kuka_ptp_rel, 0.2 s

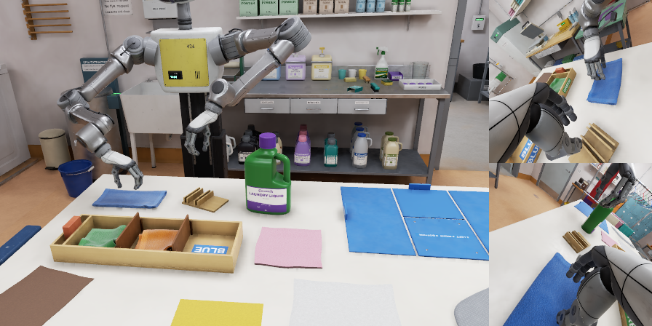R joints 44 43 -52 95 87 -59 -45, 610 -125 68, 0 5 -100, 2 100 5, 59, tips 12 13 134, 25 88 135, 7 89 135, -12 89 132. L joints 90 67 -118 125 31 -25 69, 572 156 203, 0 0 -100, -70 71 0, 30, tips 15 -28 134, 24 -73 136, 6 -74 135, -11 -74 131. Torso joints 890. Base. Camera 1940 532 746, -91 -14 -40, -13 99 -4

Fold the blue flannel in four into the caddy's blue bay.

R: PTP_REL {A1 -0.09, A2 -0.78, A3 -0.25, A4 -1.29, A5 0.00, A6 0.14, A7 -1.07}
R: GRIP(58.4)
L: GRIP(29.7)
